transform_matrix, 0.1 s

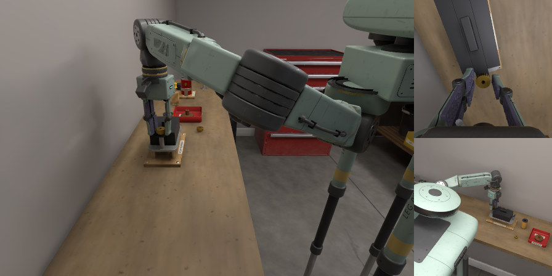R 704 -87 119, 0 0 -100, -96 26 0, 34. Base. Camera 570 534 406, 0 -89 -46, -100 0 1
matrix: -0.265 -0.964 -0.002 0.704 -0.964 0.265 -0.003 -0.087 0.003 0.001 -1.000 0.119; gripper: 0.034
base: 0.000 0.000 0.000

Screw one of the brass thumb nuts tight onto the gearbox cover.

matrix: 0.253 -0.968 0.000 0.704 -0.968 -0.253 -0.003 -0.087 0.003 0.001 -1.000 0.119
